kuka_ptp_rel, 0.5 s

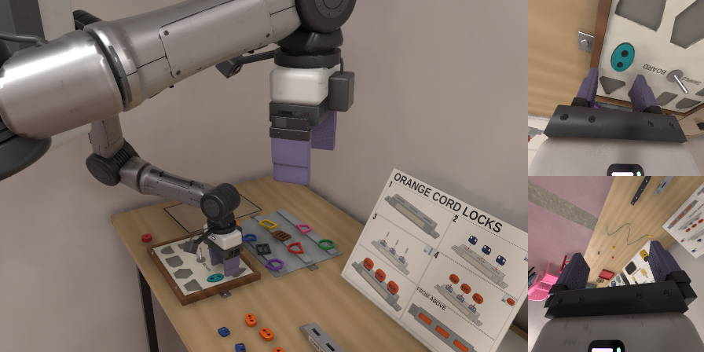R joints 99 23 -82 77 -85 102 -125, 599 -109 558, 0 0 -100, 0 100 0, 94. L joints -23 23 0 111 22 -86 66, 254 345 48, 1 -1 -100, -85 53 -1, 52. Torso joints 522. Base. Camera 757 -636 778, -34 85 -41, 93 36 -2

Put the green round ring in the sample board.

R: PTP_REL {A1 -0.01, A2 0.02, A3 0.00, A4 0.05, A5 0.01, A6 -0.01, A7 0.03}
L: PTP_REL {A1 12.66, A2 5.92, A3 3.23, A4 -15.81, A5 7.89, A6 0.47, A7 -8.54}
L: GRIP(54.1)
